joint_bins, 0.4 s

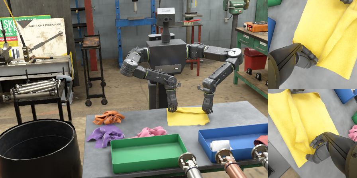R joints 93 23 -116 122 70 -68 92, 346 -23 853, -46 -10 -88, 86 18 -47, 29, tips 12 18 104, 18 60 105, 3 60 105, -11 59 102, -23 60 92. L joints 94 47 -117 109 82 -62 26, 433 191 848, -42 33 -85, -67 52 53, 0, tips 13 -35 104, 21 -40 105, 3 -41 107, -10 -38 103, -24 -40 92. Torso joints 707. Base. Camera 2143 -459 1735, -92 9 -37, 12 99 -4

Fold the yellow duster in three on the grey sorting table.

132 130 128 139 100 123 146 91 128 128 128 128 128 128 128 128 128 128 128 128 128 128 128 128 128 128 128 128 128 128 1 128 128 128 128 128 128 128 128 128 128 128 128 128 128 128 128 128 128 128
